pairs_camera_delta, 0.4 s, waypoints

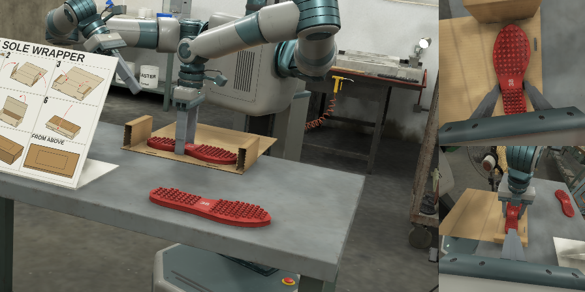R -224 -155 1569, 57 82 1, -31 23 -92, 0. L -93 1 1565, -11 95 28, -27 24 -93, 70. Base. Camera 1278, 12 -95 -27

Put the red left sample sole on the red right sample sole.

R: position x=+0 y=+0 z=+0 grip=+1 | L: position x=+15 y=-67 z=-31 rotation rx=-0.1 ry=-0.1 rz=-0.1 grip=+3 | base forward=+0 left=+0 turn_left=+0.0
